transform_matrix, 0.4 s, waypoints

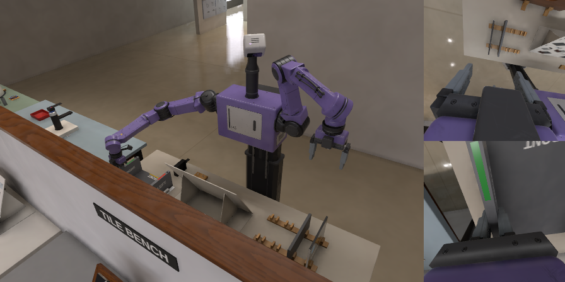R 510 -596 86, 1 0 -100, 0 100 0, 20. L 347 464 499, 0 0 -100, 0 -100 0, 94. Base. Camera 1217 648 1157, -65 -51 -56, -58 81 -6
right matrix: -1.000 -0.003 0.005 0.510 -0.003 1.000 -0.001 -0.596 -0.005 -0.001 -1.000 0.086; gripper: 0.020
left matrix: 1.000 0.000 -0.001 0.347 0.000 -1.000 0.001 0.464 -0.001 -0.001 -1.000 0.499; gripper: 0.094
base: 0.000 0.000 0.000

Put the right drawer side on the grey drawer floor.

right matrix: -1.000 -0.001 0.006 0.509 -0.001 1.000 -0.001 -0.596 -0.006 -0.001 -1.000 0.090; gripper: 0.036
left matrix: 1.000 0.000 0.002 0.345 0.000 -1.000 0.000 0.465 0.002 0.000 -1.000 0.498
